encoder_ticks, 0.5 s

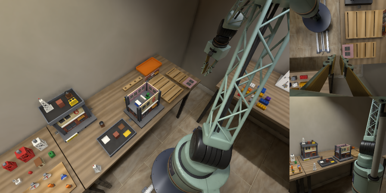R joints 104 23 120 2 36 38, -118 -598 186, 1 -1 -100, 59 -81 2, 18. Torso joints 30. Base. Camera 308 202 930, 2 -60 -80, -100 -4 1
3236,2311,3415,2065,2459,2483,18,30,0,0,2048

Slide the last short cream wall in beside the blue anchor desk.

3315,2329,3471,2361,2382,2424,18,30,0,0,2048
